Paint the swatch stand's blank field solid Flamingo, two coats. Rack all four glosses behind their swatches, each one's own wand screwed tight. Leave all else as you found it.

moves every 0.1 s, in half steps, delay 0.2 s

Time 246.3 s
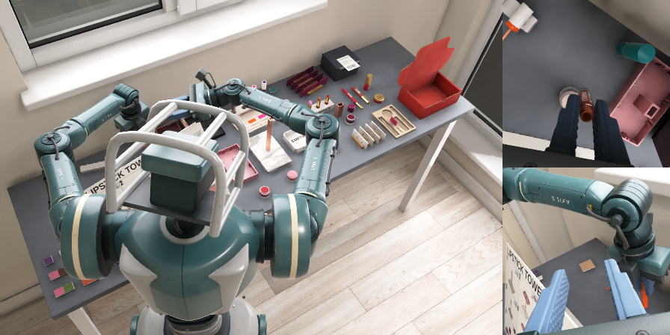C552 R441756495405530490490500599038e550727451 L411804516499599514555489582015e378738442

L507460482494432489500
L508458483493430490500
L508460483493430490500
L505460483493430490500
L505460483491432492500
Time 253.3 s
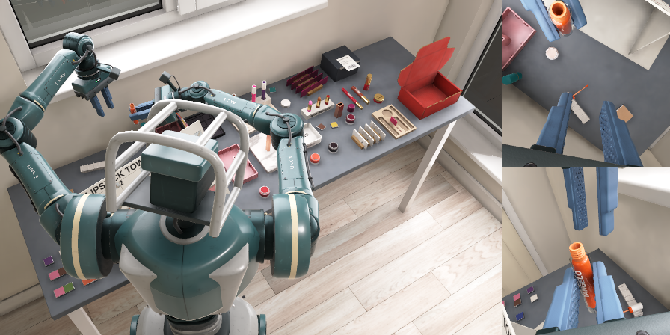C552 R416758493405529489489500599015e528730454 L396760494513599489446497416029e360719430

L489618489513530507500
L489618503514534508500
L485618516516538510500
L478612531516540510500
L468608544516542510500
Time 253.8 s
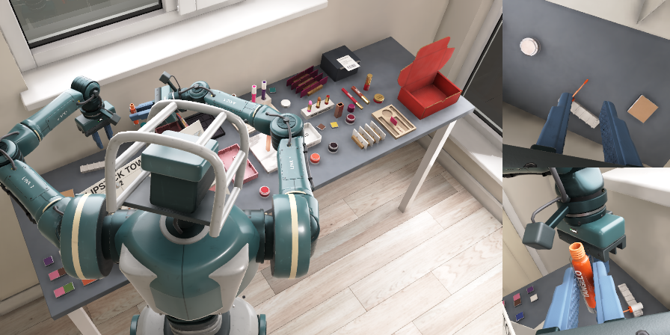C552 R416758493405529489489500599015e528730454 L392792491503600498425501434029e356731426

L465594553514538508500
L464578554513532507500
L468560547511526505500
L475544537510518504500
L485524524507510504500
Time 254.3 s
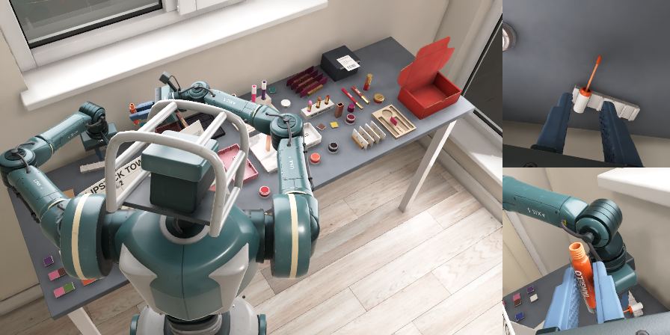C552 R416758493405529489489500599015e528730454 L383818503497599510407501463029e362741430

L493510510
hold
L500498500501500499500
hold
hold
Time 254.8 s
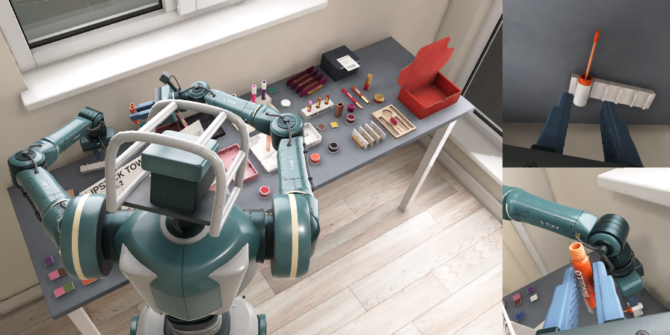C552 R416758493405529489489500599015e528730454 L380823507495599514405500469029e363743431

L503518503
L506536506
L506548506
L500548506
L499542504
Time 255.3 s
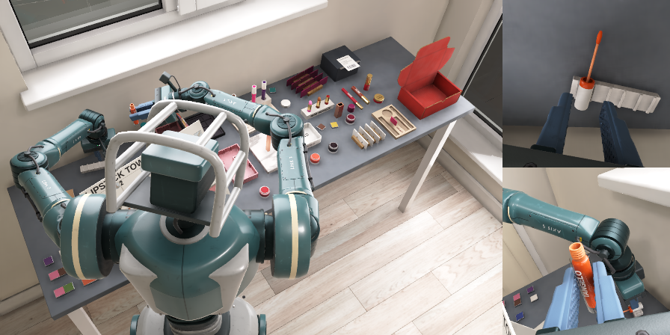C552 R416758493405529489489500599015e528730454 L381827508496599514405500469029e366746432

L499528504
L500514503
hold
hold
L500500500
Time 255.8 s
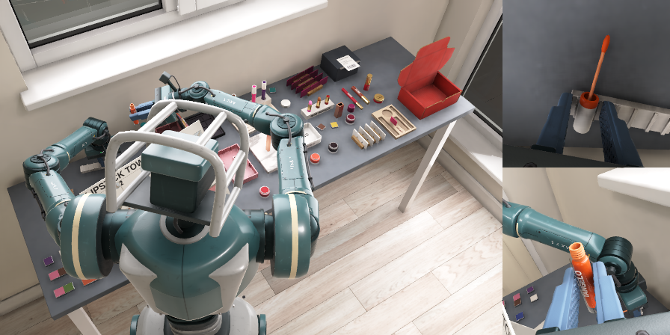C552 R416758493405529489489500599015e528730454 L381835509496599514405500469029e370750434

L500500500500500500471
hold
hold
hold
hold
hold
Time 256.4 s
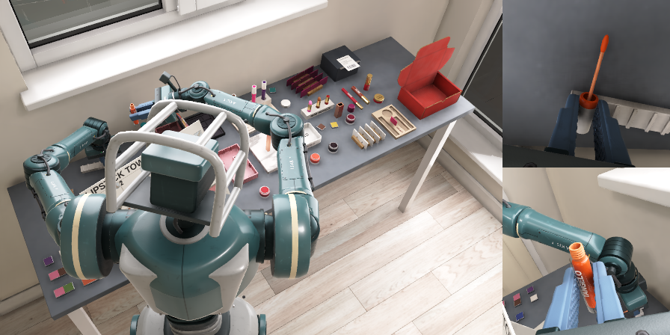C552 R416758493405529489489500599015e528730454 L381835509496599515405500469016e370750434

L500498500
L500482500
L503460500503504500500
L514436497514514494500
L527416493528526488500
L538398490541538484500
